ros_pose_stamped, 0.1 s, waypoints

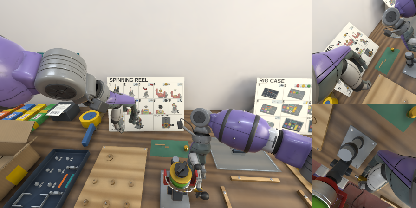R 353 -118 83, -97 5 -23, 23 2 -97, 3, tips 15 34 124, 16 59 125, 7 45 63, -10 42 56. L 459 112 239, 0 0 -100, -87 50 0, 33, tips 15 -23 124, 24 -71 125, 6 -71 125, -10 -40 66. Base. Head 3 34. Camera 181 5 514, 82 4 -56, 5 -100 0
right_pose: {position: {x: 0.3533, y: -0.1178, z: 0.0826}, orientation: {x: -0.560, y: -0.550, z: 0.419, w: 0.457}}
right_gripper: {position: 0.0031}
right_thumb: {thumb_x: 0.0149, thumb_y: 0.0341, thumb_z: 0.1235}
right_index: {index_x: 0.0159, index_y: 0.0594, index_z: 0.1246}
right_middle: {middle_x: 0.0065, middle_y: 0.0450, middle_z: 0.0632}
right_ring: {ring_x: -0.0098, ring_y: 0.0423, ring_z: 0.0560}
left_pose: {position: {x: 0.4589, y: 0.1120, z: 0.2392}, orientation: {x: 0.501, y: -0.865, z: -0.001, w: 0.001}}
left_gripper: {position: 0.0331}
left_thumb: {thumb_x: 0.0152, thumb_y: -0.0228, thumb_z: 0.1242}
left_index: {index_x: 0.0236, index_y: -0.0709, index_z: 0.1254}
left_middle: {middle_x: 0.0063, middle_y: -0.0710, middle_z: 0.1251}
left_ring: {ring_x: -0.0099, ring_y: -0.0402, ring_z: 0.0662}
base: {forward: 0.0000, left: 0.0000, turn_left: 0.000}
head: {pan: 0.050, tilt: 0.600}

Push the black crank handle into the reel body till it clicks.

right_pose: {position: {x: 0.3492, y: -0.1119, z: 0.0803}, orientation: {x: -0.561, y: -0.549, z: 0.418, w: 0.458}}
right_gripper: {position: 0.0000}
right_thumb: {thumb_x: 0.0165, thumb_y: 0.0482, thumb_z: 0.1188}
right_index: {index_x: 0.0178, index_y: 0.0459, index_z: 0.1196}
right_middle: {middle_x: 0.0064, middle_y: 0.0445, middle_z: 0.0638}
right_ring: {ring_x: -0.0098, ring_y: 0.0419, ring_z: 0.0562}
left_pose: {position: {x: 0.4588, y: 0.1119, z: 0.2390}, orientation: {x: 0.497, y: -0.867, z: 0.000, w: 0.001}}
left_gripper: {position: 0.0332}
left_thumb: {thumb_x: 0.0153, thumb_y: -0.0235, thumb_z: 0.1243}
left_middle: {middle_x: 0.0063, middle_y: -0.0708, middle_z: 0.1250}
left_ring: {ring_x: -0.0098, ring_y: -0.0402, ring_z: 0.0654}
base: {forward: 0.0003, left: 0.0000, turn_left: 0.000}
head: {pan: 0.055, tilt: 0.616}
